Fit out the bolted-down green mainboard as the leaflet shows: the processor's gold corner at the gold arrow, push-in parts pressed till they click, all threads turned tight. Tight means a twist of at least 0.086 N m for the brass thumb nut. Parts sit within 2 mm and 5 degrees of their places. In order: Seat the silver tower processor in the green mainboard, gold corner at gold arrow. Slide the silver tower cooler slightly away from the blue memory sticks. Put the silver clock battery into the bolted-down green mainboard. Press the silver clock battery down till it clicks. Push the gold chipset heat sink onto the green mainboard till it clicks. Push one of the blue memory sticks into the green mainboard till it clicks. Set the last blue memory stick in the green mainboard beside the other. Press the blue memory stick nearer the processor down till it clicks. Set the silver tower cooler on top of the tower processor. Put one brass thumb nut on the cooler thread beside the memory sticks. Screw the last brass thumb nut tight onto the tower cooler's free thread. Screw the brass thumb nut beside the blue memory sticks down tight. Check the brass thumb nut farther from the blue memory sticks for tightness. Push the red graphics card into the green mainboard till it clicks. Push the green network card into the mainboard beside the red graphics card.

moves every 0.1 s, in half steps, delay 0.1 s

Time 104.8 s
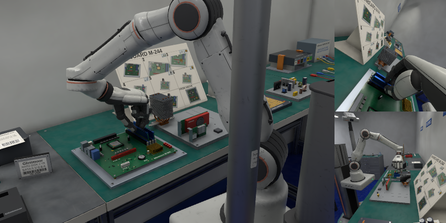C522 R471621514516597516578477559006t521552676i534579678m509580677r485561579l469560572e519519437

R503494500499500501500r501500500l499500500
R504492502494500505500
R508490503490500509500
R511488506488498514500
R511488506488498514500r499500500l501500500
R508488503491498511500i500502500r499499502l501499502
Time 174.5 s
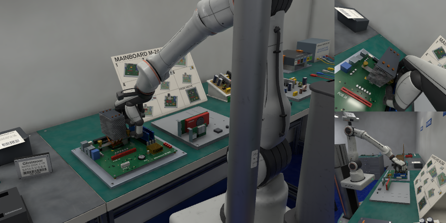C522 R466628509499600500438500578013t524543655i524592657m509562605r486557594l469556584e551510421

R516500499i500496499
R517500495i501495499
R516500491
R513500488i501493498
R516502482i501491497
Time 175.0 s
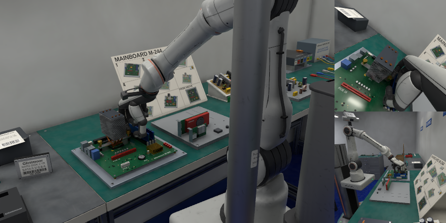C522 R469627509499600500438500578015t524543655i524595659m509562605r486557594l469556584e553510420

R520502474i502490496
R521502470i502489496
R517500471i502490496
R513488485
R510480499500498497500
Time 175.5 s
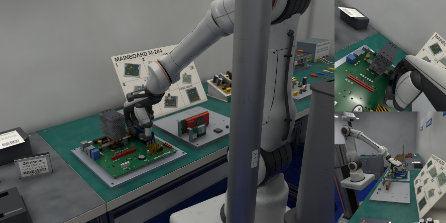C522 R474627504499600499439500579011t524543655i525588656m509562605r486557594l469556584e558510414

R490482525i500499499
R470490544i499504502
R460504542i499505502
R462516527i499504502
R473518506
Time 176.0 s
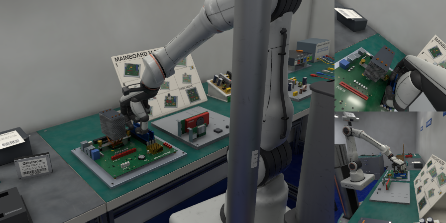C522 R468626512500600499438501578011t524543655i525588656m509562605r486557594l469556584e550510423

R484510488
R498502480
R511500482
R516500491
R516500496
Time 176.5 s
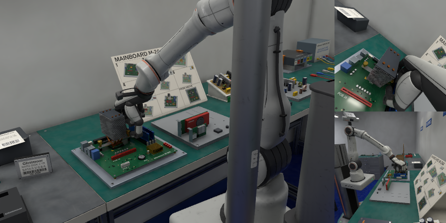C522 R466628509500600500438500578013t524543655i524592657m509562605r486557594l469556584e551510422

R517502498
R517502495i501496498
R516500491i501495498
R513500488i501493498
R516502482i501491497
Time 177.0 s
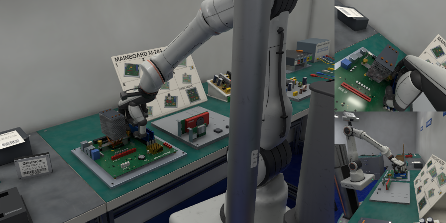C522 R469628509500600500438500579015t524543655i524596658m509562605r486557594l469556584e553510420

R521502475i502490496
R521502470i502488496
R517498471i502489496
R515488486
R511480500
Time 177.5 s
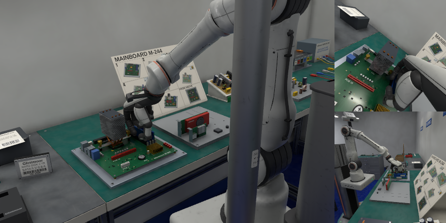C522 R474628504500600500439500579010t524543655i525588655m509562605r486557594l469556584e557510415

R492482524i500500501
R468490543i499505502
R460504542i499506502
R462516527
R471518504
